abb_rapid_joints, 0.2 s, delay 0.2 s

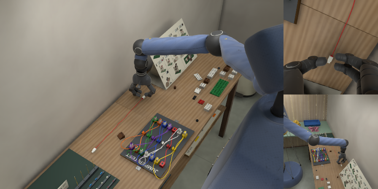R joints 72 35 -92 58 -72 -9 85, 911 -412 38, 0 -5 -100, 90 45 -2, 20, tips 0 -22 159, 15 20 160, -15 20 160. Torso joints 844. Base. Camera -80 654 1445, 49 -52 -69, -73 -68 -1
MoveAbsJ [72.0,35.3,-92.1,57.6,-72.3,-9.0,85.3], vmax, fine, tool0;
g_MoveTo 19.5;
Set_thumb [0.0,-21.9,158.6];
Set_index [15.2,20.1,159.8];
Set_middle [-15.2,20.1,160.1];
Set_torso [843.9];
Set_base [0.0,0.0,0.0];

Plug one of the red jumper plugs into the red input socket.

MoveAbsJ [70.7,34.3,-92.3,55.3,-70.7,-8.9,84.1], vmax, fine, tool0;
g_MoveTo 19.6;
Set_thumb [0.0,-21.9,158.5];
Set_index [15.2,20.2,159.8];
Set_middle [-15.2,20.2,160.1];
